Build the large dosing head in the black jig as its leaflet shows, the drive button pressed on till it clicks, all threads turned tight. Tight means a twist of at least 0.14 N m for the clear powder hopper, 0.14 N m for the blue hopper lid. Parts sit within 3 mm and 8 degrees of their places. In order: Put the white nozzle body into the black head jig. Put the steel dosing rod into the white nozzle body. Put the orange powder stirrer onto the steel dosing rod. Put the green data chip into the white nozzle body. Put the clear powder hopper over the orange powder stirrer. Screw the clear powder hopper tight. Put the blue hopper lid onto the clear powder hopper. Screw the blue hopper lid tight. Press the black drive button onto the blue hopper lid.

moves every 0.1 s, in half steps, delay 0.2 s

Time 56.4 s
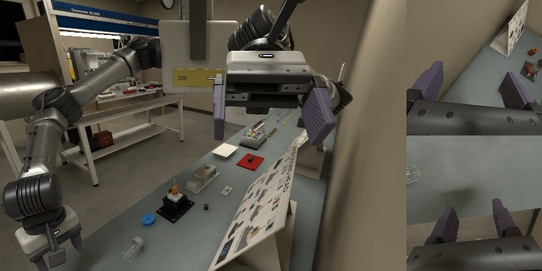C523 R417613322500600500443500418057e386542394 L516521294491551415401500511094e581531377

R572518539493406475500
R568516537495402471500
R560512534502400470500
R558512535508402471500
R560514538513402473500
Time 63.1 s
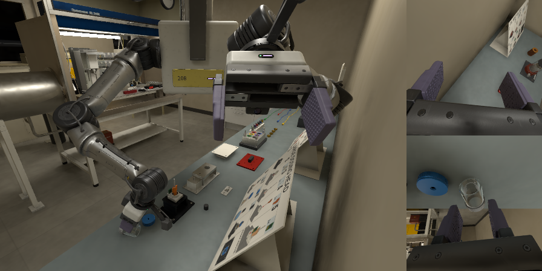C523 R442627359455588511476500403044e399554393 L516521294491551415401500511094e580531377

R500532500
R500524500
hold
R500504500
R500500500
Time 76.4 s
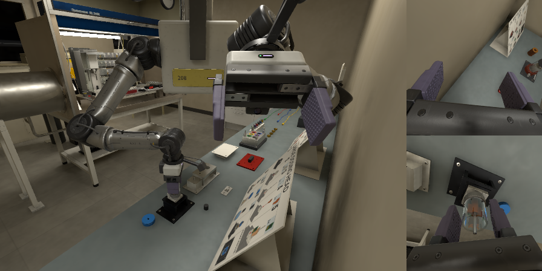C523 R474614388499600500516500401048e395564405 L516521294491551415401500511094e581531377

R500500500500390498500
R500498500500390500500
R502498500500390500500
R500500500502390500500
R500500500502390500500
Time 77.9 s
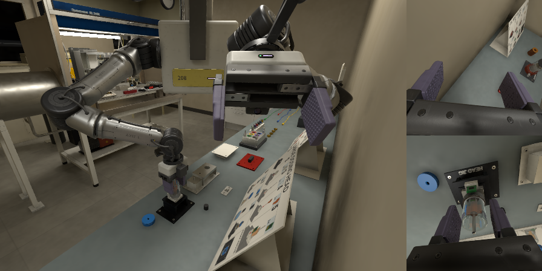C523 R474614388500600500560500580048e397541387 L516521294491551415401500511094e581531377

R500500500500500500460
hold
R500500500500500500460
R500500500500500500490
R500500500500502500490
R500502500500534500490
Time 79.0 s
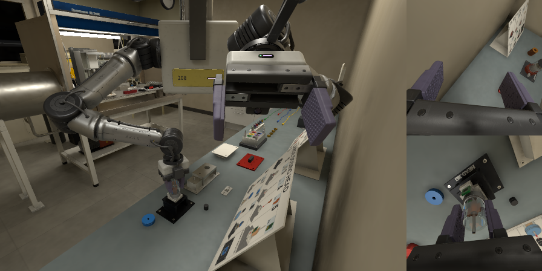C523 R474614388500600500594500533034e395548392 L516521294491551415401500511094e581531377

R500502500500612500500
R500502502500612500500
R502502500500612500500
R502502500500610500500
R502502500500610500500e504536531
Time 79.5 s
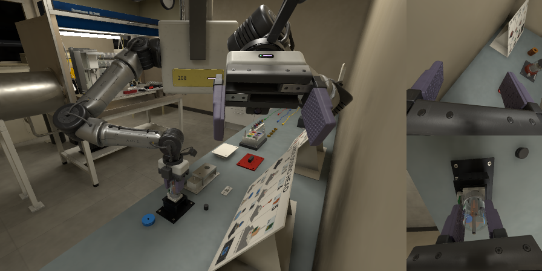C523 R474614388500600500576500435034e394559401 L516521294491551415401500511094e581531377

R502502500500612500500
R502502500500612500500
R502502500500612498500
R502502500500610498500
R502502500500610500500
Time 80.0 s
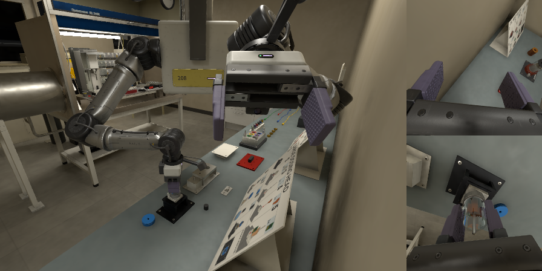C523 R474614388499600500483500402034e395569411 L516521294491551415401500511094e581531377

R502502500500612500500
R502502500500612500500
R502502500500612500500
R502502500500610500500
R500502500500588500500e523528539
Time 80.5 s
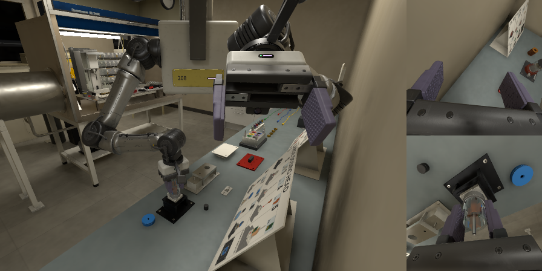C523 R474614388499600500406500465034e401580423 L516521294491551415401500511094e581531377

R500502500500558498500
R500502500500530500500
R500502500500512500500
hold
hold
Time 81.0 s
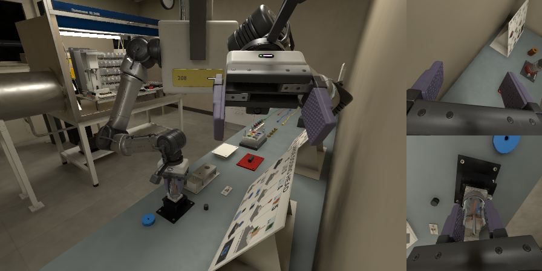C523 R474614388500600500403500524034e406585430 L516521294491551415401500511094e581531377

R500502500500498500513
hold
hold
hold
hold
hold
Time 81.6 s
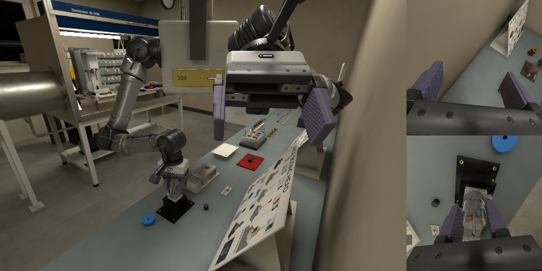C523 R474615388500600500403500524047e405585430 L516521294491551415401500511094e581531377

R502500500500486500500
R502498500500448500500
R500498498500412500500
R498498498500396500500
R500500500500396500500
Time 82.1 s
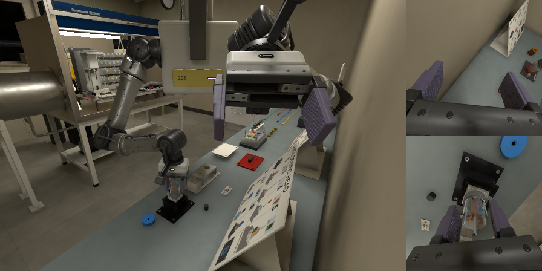C523 R474614388500600500401500489047e402582425 L516521294491551415401500511094e581531377

R500500500500396500500
R500500500500394500500
R500498500500394498500
R500498500502396498500
R500500500502396500500
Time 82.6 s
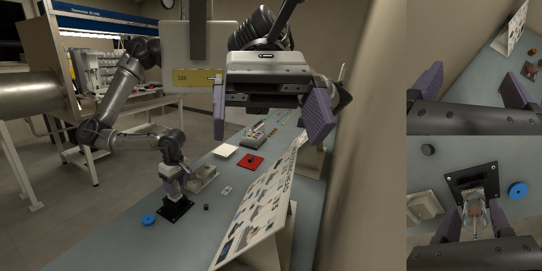C523 R474614388500600500455500411047e396572413 L516521294491551415401500511094e581531377

R500500500500396500500e491458457
R500500500500394500500
R498500500500394500500
R500500500500396498500
R500498500500396498500
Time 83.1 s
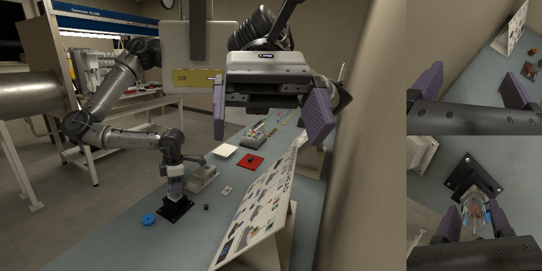C523 R474614388500600500549500413047e394561402 L516521294491551415401500511094e580531377

R500498500500394500500
R500500498500394500500
R502500500500394500500
R500500500500396500500
R500500500500396500500
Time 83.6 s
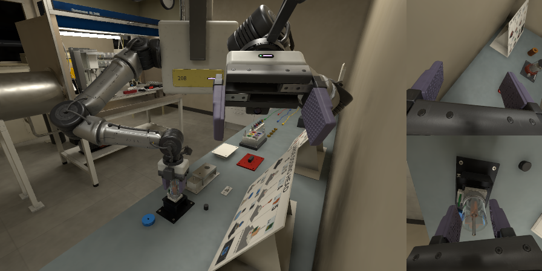C523 R474614388500600500600500493047e394551394 L516521294491551415401500511094e580531377

R500500500500394500500
R500498500500394500500
R500498500502404500500
R500500500502430500500
R500500500500460500500
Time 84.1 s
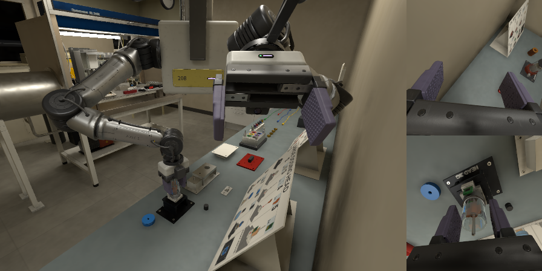C523 R474614388500600500563500577047e397541386 L516521294491551415401500511094e580531377

R500500500500482500500
hold
hold
R500500500500500500460
R500500500500500500460
R500500500500500500460
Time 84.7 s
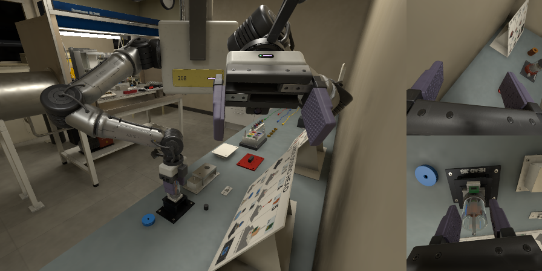C523 R474614388500600500547500588047e398539385 L516521294491551415401500511094e580531377

hold
hold
R500500500500502500460
R500500500500502500490
R500500500500500500490
R500500500500500500490
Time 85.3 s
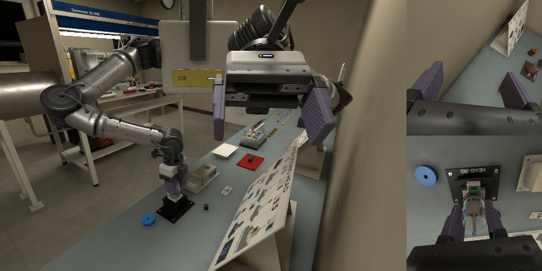C523 R474614388500600500548500588034e398539385 L516521294491551415401500511094e581531377

R500500500500534500500
R500502500500580500500
R500502500500606500500
R500502502500612500500
R500502502500612500500
R500502502500612500500
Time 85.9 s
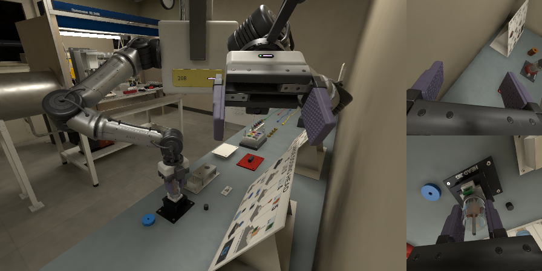C523 R474614388500600501589500546034e395546390 L516521294491551415401500511094e581531377

R500502500500614500500
R500502500500614500500
R500502500500614500500
R500502500500612500500
R502502500500612500500
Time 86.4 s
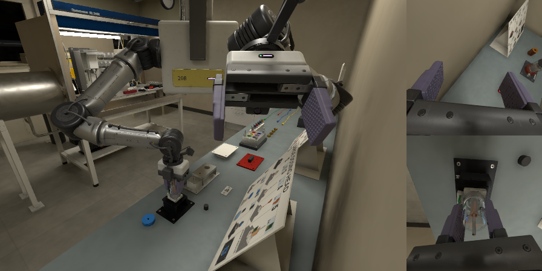C523 R474614388500600500584500446034e394557399 L516521294491551415401500511094e581531377

R502502500500614500500
R502502500500614500500
R502502500500614498500
R502502500500612498500
R502502500500612500500
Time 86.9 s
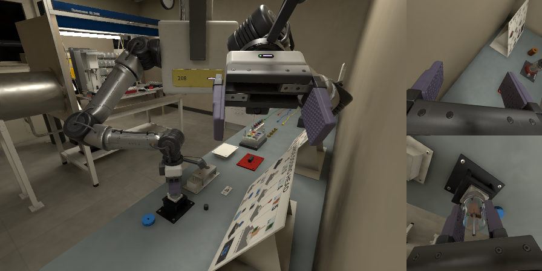C523 R474615388500600500494500400034e395568409 L516521294491551415401500511094e581531377

R502502500500614500500
R502502500500614498500
R500502500500600498500
R502502500500582500500e518526532
R502502500500574500500
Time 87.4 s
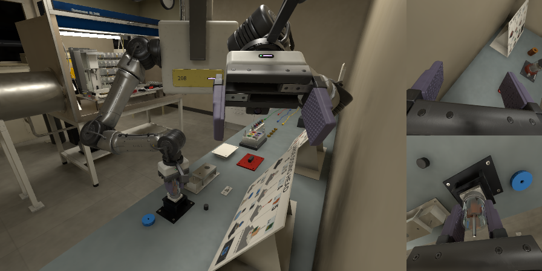C523 R474615388500600500411500455034e400579422 L516521294491551415401500511094e581531377

R500502500500570498500
R500502500500570498500
R500502498500572500500
R500502498500554500500
R500502500500524500500
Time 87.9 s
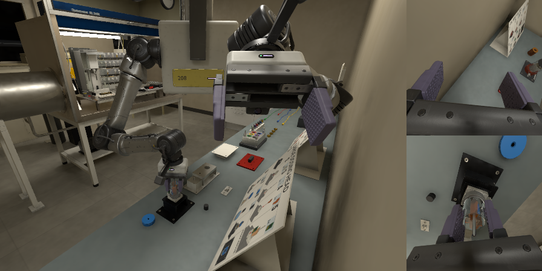C523 R474615388500600500402500520035e406585430 L516521294491551415401500511094e581531377

R500502500500506500500
hold
R500502500500502500513
hold
hold
hold
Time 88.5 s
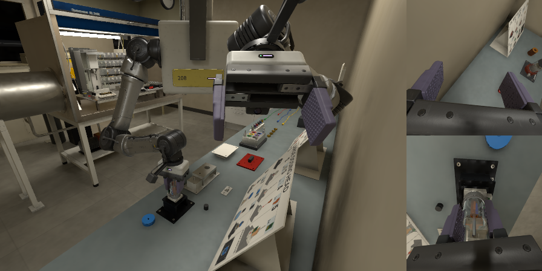C523 R474615388500600500407500536034e407586432 L516521294491551415401500511094e581531377

hold
hold
hold
hold
R500500500500500500512
hold
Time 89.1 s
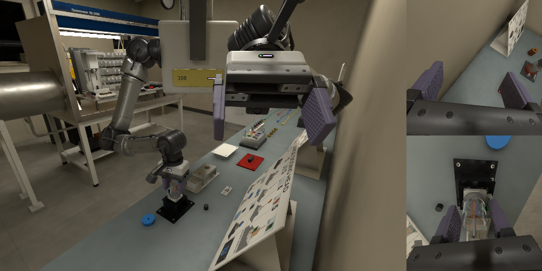C523 R474615388500600500407500537047e407586432 L516521294491551415401500511094e581531377

hold
hold
R500488500500488500500
R500450498500454500500e474468446
R497416496500422500500e448428397
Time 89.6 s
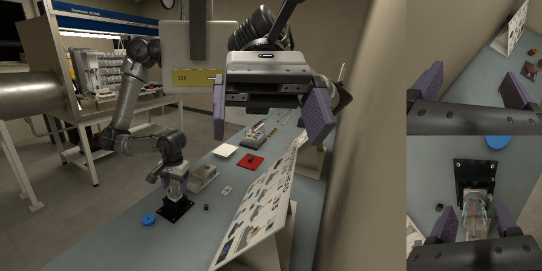C523 R474614388500600500406500534059e407586431 L516521294491551415401500511094e581531377

R489406491500404500500e447414391
R483414490500396500500e458422414
R474434485502390500500
R461456473502386500500e446420449
R454496464500384500500e438414462
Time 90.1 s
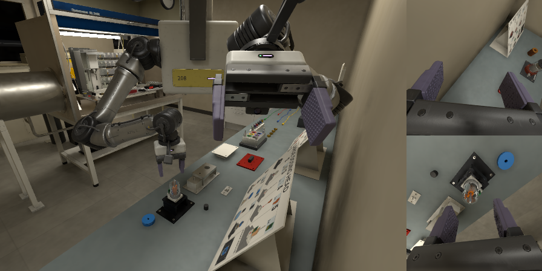C523 R471593386500600499414500450059e394567408 L516521294491551415401500511094e580531377

R452534464500384500500e444430481
R457558471502384500500
R463566475502384500500
R465572476500384500500
R467576476498384500500
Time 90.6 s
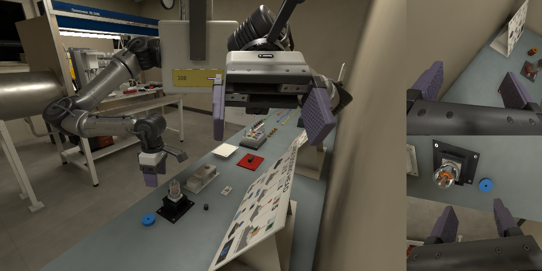C523 R459602377500600501504501400059e382552403 L516521294491551415401500511094e581531377

R474586481498382498500
R480590485500388498500
R487580490500412500500
R495560495498440500500
R498536498498466500500
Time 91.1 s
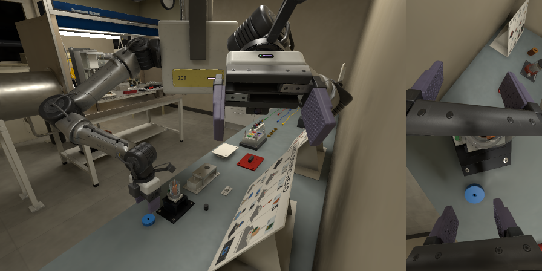C523 R452624372500600501586500449059e382550403 L516521294491551415401500511094e581531377

R498518500500484500500
hold
hold
hold
R500500500
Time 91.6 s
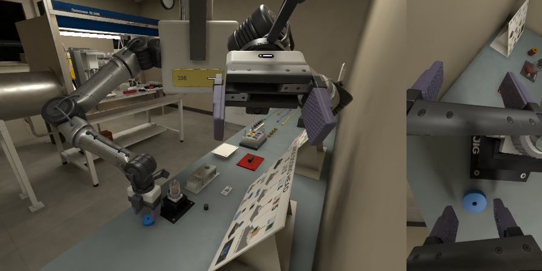C523 R452629372500600500593500464059e383551402 L516521294491551415401500511094e581531377

R500504500500500500495
R500520500
R500536500
R502536500498500500500
R500528500
R498516500
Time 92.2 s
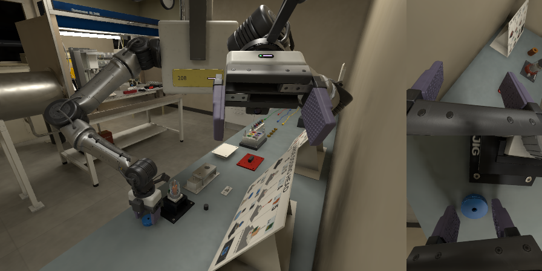C523 R452635372500600500593500464054e385554403 L516521294491551415401500511094e581531377

hold
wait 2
R500500500500500500460
R500500500500500500460
R500500500500500500460
R500500500500500500460
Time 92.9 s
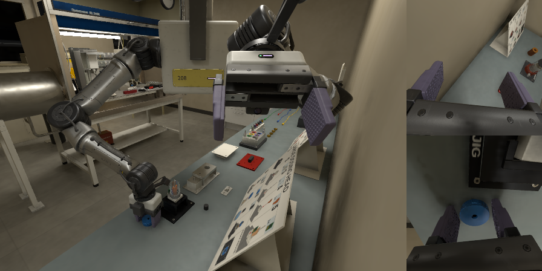C523 R452637372500600500593500464052e385555403 L516521294491551415401500511094e581531377

R500500500500500500460
R500500500500500500490
R502478500500494500490
R502440500500480500490
R505406505500456500500
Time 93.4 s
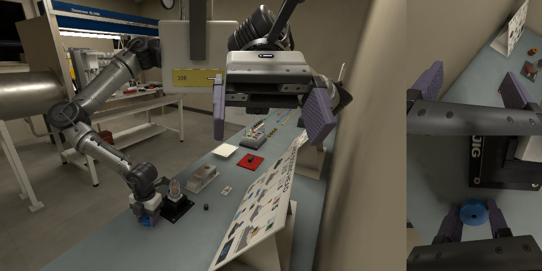C523 R452636372500600500594500466043e385554403 L516521294491551415401500511094e581531377

R515390512500426500500
R532390522502404502500
R548400534502396502500
R565414546502394500500
R576432556502398500500
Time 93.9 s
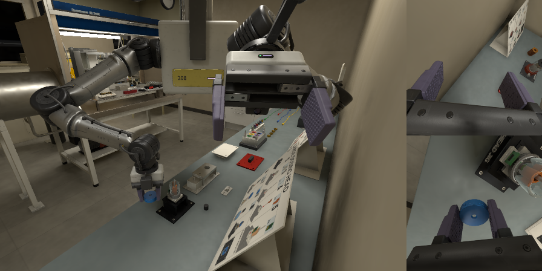C523 R459608377500600499594500534043e382539395 L516521294491551415401500511094e581531377

R570458551500416500500
R552492537500444500500
R530512522502468500500
R513514510502486500500
R504508502500496500500
